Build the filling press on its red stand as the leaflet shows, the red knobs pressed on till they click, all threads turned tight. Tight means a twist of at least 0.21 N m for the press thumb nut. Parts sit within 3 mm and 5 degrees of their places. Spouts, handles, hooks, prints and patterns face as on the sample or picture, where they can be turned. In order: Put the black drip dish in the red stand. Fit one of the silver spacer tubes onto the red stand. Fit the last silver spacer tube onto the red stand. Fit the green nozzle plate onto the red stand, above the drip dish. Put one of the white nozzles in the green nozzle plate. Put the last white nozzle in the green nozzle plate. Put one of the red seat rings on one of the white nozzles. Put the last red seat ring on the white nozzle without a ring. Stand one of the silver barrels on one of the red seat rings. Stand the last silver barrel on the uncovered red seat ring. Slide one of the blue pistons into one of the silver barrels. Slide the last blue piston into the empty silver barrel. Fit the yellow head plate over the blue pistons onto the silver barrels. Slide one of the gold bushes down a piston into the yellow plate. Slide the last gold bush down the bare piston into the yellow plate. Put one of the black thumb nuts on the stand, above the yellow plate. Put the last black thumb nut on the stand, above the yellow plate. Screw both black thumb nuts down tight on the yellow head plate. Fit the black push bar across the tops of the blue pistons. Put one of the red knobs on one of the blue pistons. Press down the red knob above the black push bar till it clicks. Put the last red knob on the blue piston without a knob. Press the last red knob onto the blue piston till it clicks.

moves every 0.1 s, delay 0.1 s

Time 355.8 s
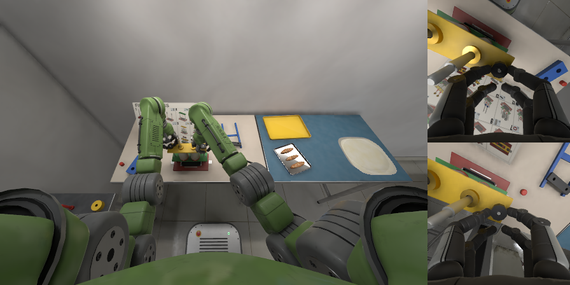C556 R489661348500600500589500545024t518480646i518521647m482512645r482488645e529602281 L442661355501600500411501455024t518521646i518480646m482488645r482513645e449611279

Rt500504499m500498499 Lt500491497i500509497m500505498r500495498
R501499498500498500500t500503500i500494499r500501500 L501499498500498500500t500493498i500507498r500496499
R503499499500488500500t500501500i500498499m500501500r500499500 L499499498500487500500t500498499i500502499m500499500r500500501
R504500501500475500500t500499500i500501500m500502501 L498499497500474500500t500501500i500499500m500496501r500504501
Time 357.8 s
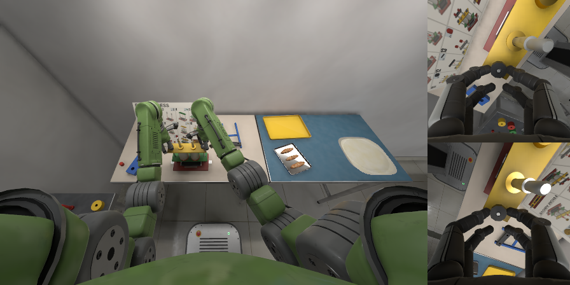C556 R491661353500600500470500595024t519479646i518520646m482515645r482485645e528609285 L440661350501600500530500405024t518520646i518480646m482489643r482513644e448619276

R502499490500559500500 L501498507500558500500t500493498m500504499
R500499490500558500500 L503499508500558500500t500491497i500513496m500505498r500495498
R497500491500558500500 L505499507501559500500m500504499r500496499
R496499492500557500500i500487496m500499500 L506498506501557500500
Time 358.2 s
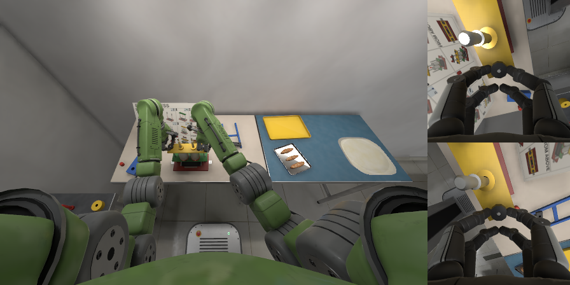C556 R491661349501600500554500584023t519481646i518520646m482507642r482493642e529604282 L440661354501600500446500416023t519519646i518481646m482494642r482508642e448615279

R497499493500546500500r500501500e499495498 L506499504501546500500
R498499495500531500500t500506498i500491497 L505499502500531500500t500493498i500509498m500501500r500499500
R500499498500506500500t500502499i500497499m500500499r500501500 L502499499500506500500t500497500i500503500
R503500500500481500500t500499500i500501500m500501500r500499500 L499498497500481500500t500501500i500499500m500499500r500501500e499501500
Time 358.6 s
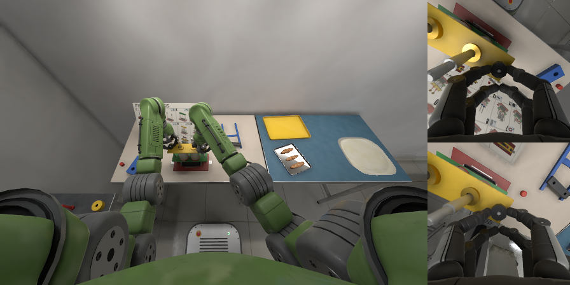C556 R490661348501600500585500552023t519481646i518521646m482507643r482493643e529603281 L441661355501600500415500447024t519520646i518480646m482494643r482508643e449613279

R506499502500460501500i500501500 L497499494500460500500i500498500
R506499505500447501500t500498500i500501500m500502500r500497500 L496499492500447500500t500501500m500498500r500502500
R505499507500442500500t500497500i500502500m500503500r500497500 L497499491500442500500t500502500i500498500m500497500r500503500
R503499508500442500500t500495500i500504500m500508501r500492501 L498500491500442500500t500504500i500495500m500492501r500508501e500508494
